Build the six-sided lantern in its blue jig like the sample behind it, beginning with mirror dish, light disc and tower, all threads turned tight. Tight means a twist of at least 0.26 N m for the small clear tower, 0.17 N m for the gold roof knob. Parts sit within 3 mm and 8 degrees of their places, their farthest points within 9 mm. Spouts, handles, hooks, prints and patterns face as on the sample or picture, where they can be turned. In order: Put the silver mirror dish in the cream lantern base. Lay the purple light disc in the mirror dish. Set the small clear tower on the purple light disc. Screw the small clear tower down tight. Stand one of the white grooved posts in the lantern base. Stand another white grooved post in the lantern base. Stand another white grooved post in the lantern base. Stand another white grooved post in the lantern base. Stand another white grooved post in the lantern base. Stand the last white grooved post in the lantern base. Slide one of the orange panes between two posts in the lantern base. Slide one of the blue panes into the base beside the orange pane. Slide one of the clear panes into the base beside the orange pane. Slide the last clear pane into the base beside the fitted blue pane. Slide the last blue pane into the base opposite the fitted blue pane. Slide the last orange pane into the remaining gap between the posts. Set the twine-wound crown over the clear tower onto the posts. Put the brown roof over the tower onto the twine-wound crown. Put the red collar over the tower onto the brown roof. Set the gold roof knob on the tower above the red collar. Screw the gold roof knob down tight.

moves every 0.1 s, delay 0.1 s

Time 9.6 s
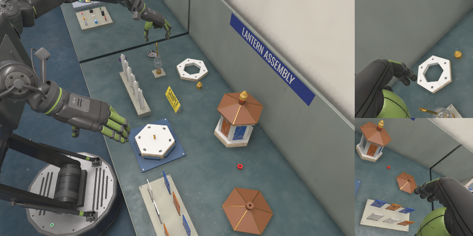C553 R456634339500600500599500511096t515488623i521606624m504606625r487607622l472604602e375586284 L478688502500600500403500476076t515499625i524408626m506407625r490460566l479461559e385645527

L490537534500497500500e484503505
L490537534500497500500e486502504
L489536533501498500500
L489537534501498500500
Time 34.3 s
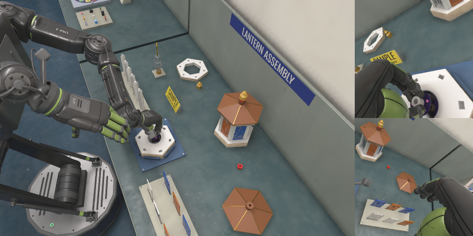C553 R456634339500600500599500511096t515488623i521606624m504606625r487607622l472604602e375585284 L478725398500600499435499424008t515468624i524446625m506444625r490457556l478458551e428659447

L499513501
L499511501
L499507501
hold
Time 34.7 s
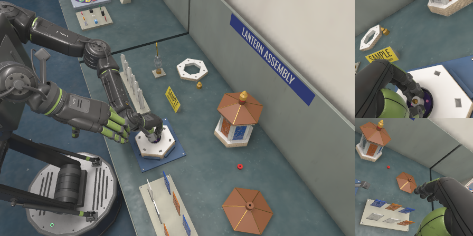C553 R456634339500600500599500511096t515488623i521606624m504606625r487607622l472604602e375585284 L478730398500600499435499424008t515468624i524446625m506444625r490457556l478458551e427664446

hold
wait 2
Lt501491498i499505499m500504499
Lt500499500i500501500m500501500
Lt500502500i500498500m500498500
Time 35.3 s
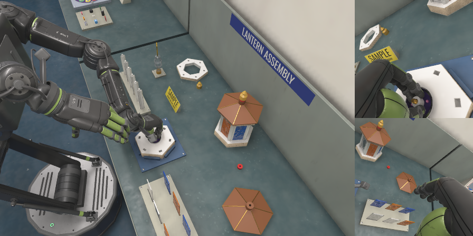C553 R456634339500600500599500511096t515488623i521606624m504606625r487607622l472604602e375585284 L478730398500600499435499424009t515469624i524446626m506444625r490457556l478458551e426664446

L499499501t500504499i500496499m500496499
L499491501t500509500i500485500m500488500r500501502l500501501
L499482504t501522500i500471499m500476500r500503503l500500503
L500477516500497499500t500516500i499477499r500501505l500501503
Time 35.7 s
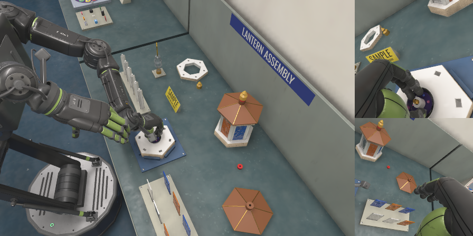C553 R456634339500600500599500511096t515488623i521606624m504606625r487607622l472604602e375585284 L478728398500600499435499424026t515476624i525436626m506435625r490458557l478459552e427664446

L501476531499494497500t500509500i499488500r500501504l501502506
L502478542498492497500m500496500
L502479548498492497500r500500502e500491542
L502481550499492496500r500500502l500500502e498489542
